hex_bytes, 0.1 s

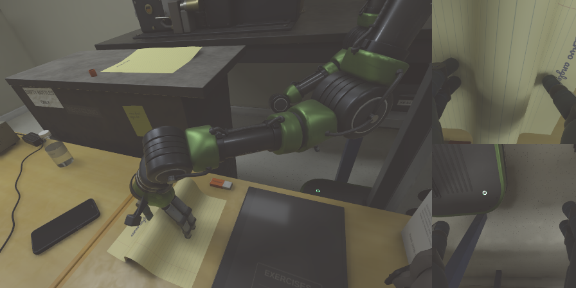R 287 631 745, 13 99 3, -90 10 43, 126, tips 0 -75 146, 12 74 147, -12 74 147. L -174 441 295, 0 100 0, -92 0 38, 98, tips 0 55 148, 12 -60 149, -12 -59 148. Camera 1219, -8 60 79, 99 13 0

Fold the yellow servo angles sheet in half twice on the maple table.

8008008008008008000008008008008008008008008008008008008008008008004DC8007F47FE8008127FE8008127FE
